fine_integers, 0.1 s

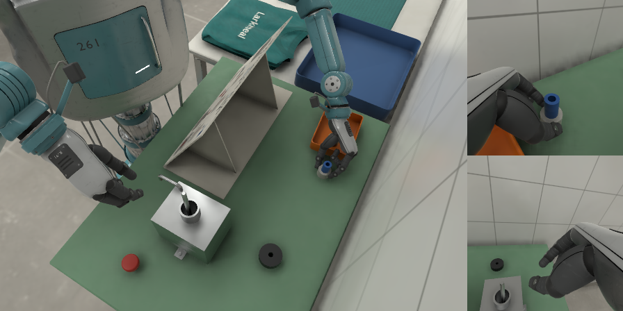R 491 -74 327, 2 47 -88, 100 -3 0, 10, tips 16 29 125, 15 65 125, 6 44 74. L 513 376 21, 19 -62 -76, -95 -30 0, 14, tips 16 -27 125, 15 -67 126, 7 -44 64. Base. Camera 798 -51 840, -46 24 -85, 48 88 -1
49100,-7426,32712,-19776,-19263,-4976,975,1554,2929,12458,1527,6455,12548,636,4353,7408,51256,37635,2112,21096,-15510,7663,1389,1581,-2655,12456,1520,-6730,12559,678,-4358,6443,0,0,0

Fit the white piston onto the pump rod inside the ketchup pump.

49094,-7433,32733,-19775,-19265,-4979,959,1582,2880,12456,1590,6499,12540,629,4321,7389,51381,37618,5474,21074,-15519,7709,10,1626,-4246,12040,1731,-5153,12128,678,-4461,6294,-1,1,0
